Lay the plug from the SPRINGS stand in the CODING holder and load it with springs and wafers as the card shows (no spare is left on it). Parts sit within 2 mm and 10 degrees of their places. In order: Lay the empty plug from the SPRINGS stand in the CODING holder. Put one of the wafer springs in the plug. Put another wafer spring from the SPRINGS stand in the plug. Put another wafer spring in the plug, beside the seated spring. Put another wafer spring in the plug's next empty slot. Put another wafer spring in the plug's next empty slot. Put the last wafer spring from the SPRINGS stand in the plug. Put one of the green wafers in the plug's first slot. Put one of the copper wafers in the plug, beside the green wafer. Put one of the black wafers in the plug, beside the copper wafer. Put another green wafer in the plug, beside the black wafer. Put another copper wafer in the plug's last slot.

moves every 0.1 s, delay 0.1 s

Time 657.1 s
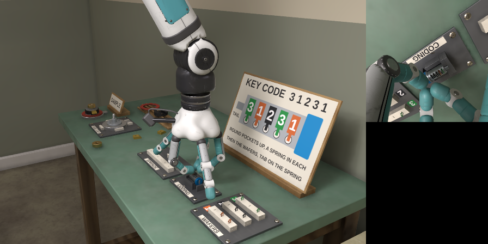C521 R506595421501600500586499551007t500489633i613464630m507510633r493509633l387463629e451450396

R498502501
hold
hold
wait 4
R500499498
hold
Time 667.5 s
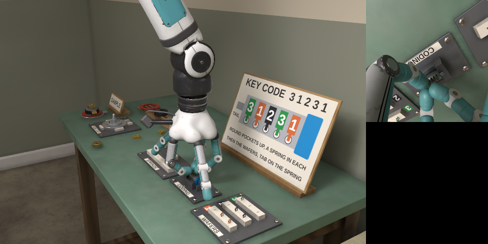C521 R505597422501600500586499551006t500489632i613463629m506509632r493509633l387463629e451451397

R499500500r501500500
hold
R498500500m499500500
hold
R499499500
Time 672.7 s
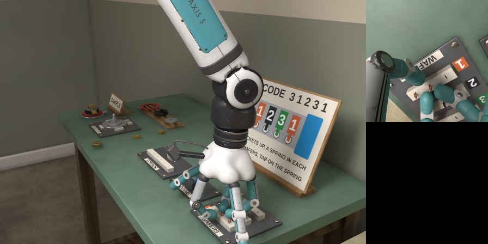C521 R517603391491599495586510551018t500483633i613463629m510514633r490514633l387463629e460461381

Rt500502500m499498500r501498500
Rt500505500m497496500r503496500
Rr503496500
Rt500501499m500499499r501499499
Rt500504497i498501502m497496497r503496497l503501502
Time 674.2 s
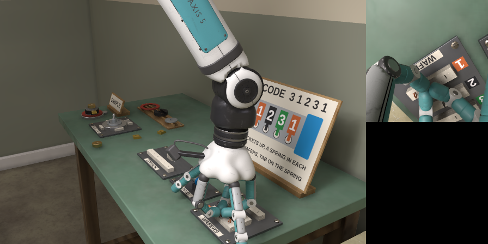C521 R517603391491599495586510551004t500490631i610464632m507508632r493508632l390464632e460461381

hold
R499497500
R499493500m499501500r501500500
R498486501r501500499
R496483506m499500499r500499499
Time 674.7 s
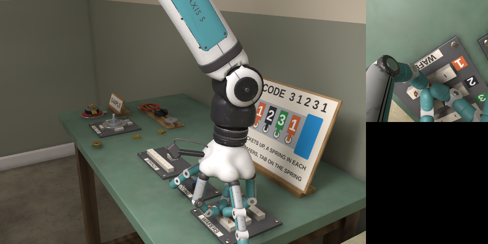C521 R517601391491599495586510551008t500489632i613463629m507510634r493510634l387463629e460460381

R490485522501500499500m499499499
R485489537501500497500m500499499
R481493546502500496500
R481497546502500496500
R484499540503501496500
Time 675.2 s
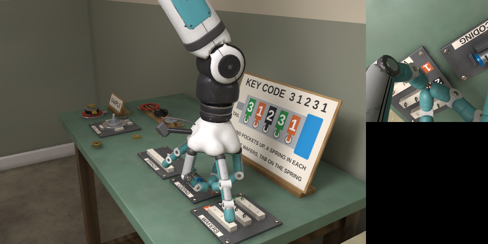C521 R512595405495600497586506551007t500489632i613463629m507509633r493510633l387463629e455452388

R487500531503500496500
R491500520502500497500
R495500512502500498500
R497501505
R498502502
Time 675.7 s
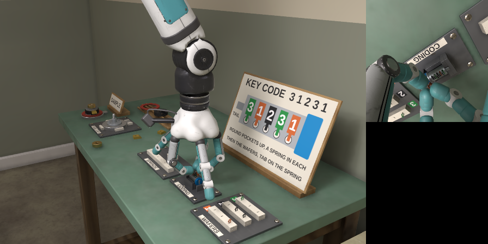C521 R506595421501600500586499550007t500489632i613463629m507509633r493510633l387463629e451450396

hold
hold
hold
R500500499
R500502499
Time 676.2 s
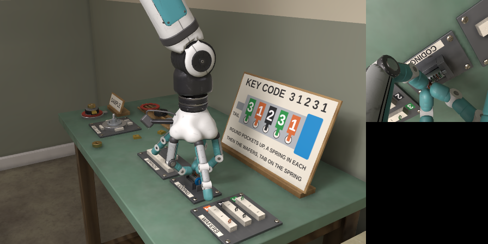C521 R506596421501600501586499551007t500489632i613463629m507509633r493510633l387463629e451451396

R499503499
R499502499
R499501499
R499501500
Rm499500500r501499499
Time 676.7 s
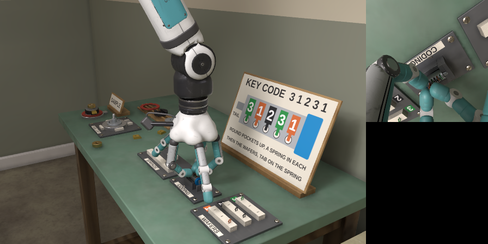C521 R506597421501600501586499551007t500489632i613463629m507509633r493510633l387463629e451452396

R498500501
R498499501
hold
R500499499
R501498498r501500500
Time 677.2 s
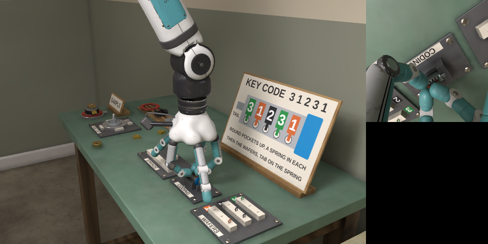C521 R505598422501600501586499551007t500489632i613463629m507509633r493509633l387463629e451452397

hold
R501498499
hold
hold
hold
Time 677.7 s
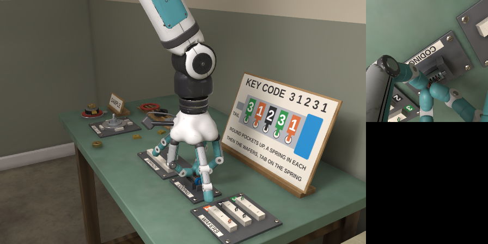C521 R506597422501600501586499551007t500489632i613463629m507509633r493509633l387463629e451452396

R500500499
R500501499
R500502499
R499502499
hold
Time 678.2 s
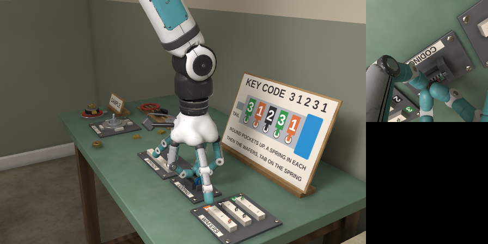C521 R506598421501600501586499551007t500489632i613463629m507509633r493509633l387463629e451452396

R498500499
R498500499
R497500498
R498499498
hold
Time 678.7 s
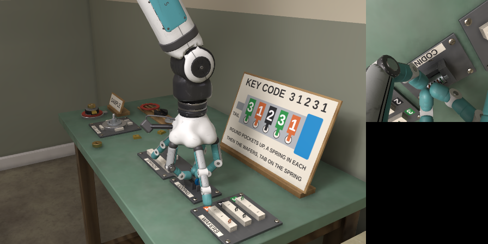C521 R505599421501600501586499551007t500489632i613463629m507509633r493509633l387463629e452452396

hold
hold
Rt500498500m501501500r500501500
Rt500495500m503504500r498504500
Rt500494500m503505500r497505500
